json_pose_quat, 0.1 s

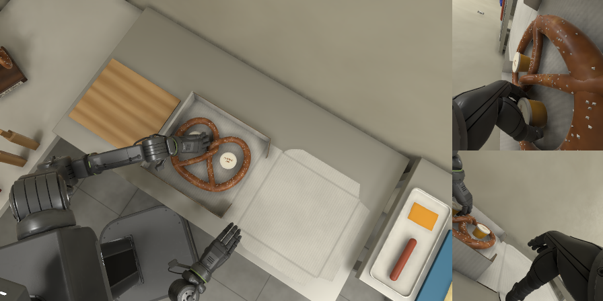R 405 5 113, 51 32 -80, 68 42 60, 81, tips 13 -11 103, 18 89 104, 3 90 105, -11 90 102, -24 88 86. L 411 338 25, 24 47 -85, -88 47 0, 47, tips 12 -7 105, 18 -67 106, 3 -67 105, -11 -65 102, -23 -62 92. Base. Camera 425 57 1153, 6 19 -98, 95 -31 0
{"right": {"position": [0.405, 0.005, 0.113], "rotation": [0.154, 0.460, 0.829, 0.277], "gripper": 0.081, "thumb": [0.013, -0.011, 0.103], "index": [0.018, 0.089, 0.104], "middle": [0.003, 0.090, 0.105], "ring": [-0.011, 0.090, 0.102], "little": [-0.024, 0.088, 0.086]}, "left": {"position": [0.411, 0.338, 0.025], "rotation": [0.234, -0.494, 0.825, 0.142], "gripper": 0.047, "thumb": [0.012, -0.007, 0.105], "index": [0.018, -0.067, 0.106], "middle": [0.003, -0.067, 0.105], "ring": [-0.011, -0.065, 0.102], "little": [-0.023, -0.062, 0.092]}, "base": [0.000, 0.000, 0.000]}

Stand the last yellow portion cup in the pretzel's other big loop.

{"right": {"thumb": [0.012, -0.011, 0.103]}, "left": {"position": [0.411, 0.338, 0.026], "gripper": 0.050, "thumb": [0.011, -0.006, 0.105], "index": [0.018, -0.068, 0.106], "middle": [0.003, -0.070, 0.105], "ring": [-0.011, -0.067, 0.101], "little": [-0.023, -0.065, 0.092]}}
